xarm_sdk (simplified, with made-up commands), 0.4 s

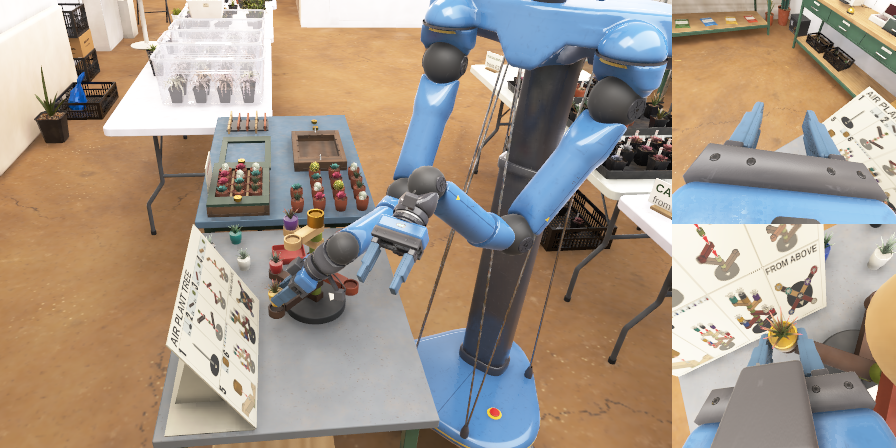R 638 -281 131, 34 -59 -73, -86 -50 0, 38. L 696 46 383, 85 15 -50, 17 -99 0, 56. Base. Camera 1343 476 989, -65 -54 -53, -65 76 2
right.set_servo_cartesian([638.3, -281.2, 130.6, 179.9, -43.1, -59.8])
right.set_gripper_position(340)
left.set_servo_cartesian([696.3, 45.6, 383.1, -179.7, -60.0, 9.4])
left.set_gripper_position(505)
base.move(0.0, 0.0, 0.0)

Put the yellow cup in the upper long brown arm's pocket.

right.set_servo_cartesian([638.8, -283.2, 117.5, 180.0, -43.0, -59.8])
right.set_gripper_position(269)
left.set_servo_cartesian([696.0, 45.6, 383.0, -179.7, -60.0, 9.4])
